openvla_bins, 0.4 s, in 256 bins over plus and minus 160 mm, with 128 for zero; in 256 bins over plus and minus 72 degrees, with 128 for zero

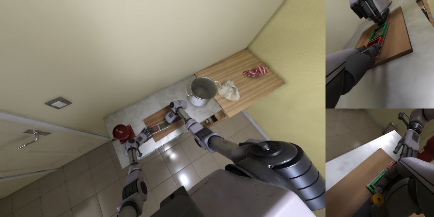R 71 119 980, 1 36 93, -77 60 -23, 17, tips 14 30 123, 22 62 125, 5 62 124, -11 40 63, -27 38 57. L -151 273 982, 8 24 97, -58 80 -15, 29, tips 55 -104 74, 30 -143 97, 5 -154 102, -20 -144 97, -44 -119 89. Base. Head -32 69. Camera 1005, 0 -36 -93

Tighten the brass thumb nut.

127 128 128 128 160 208 6 128 128 128 128 128 128 128 128 128 128 128 126 128 128 127 128 128 128 128 128 128 37 128 128 128 128 128 128 128 128 128 128 128 128 128 128 128 128 128 128 128 128
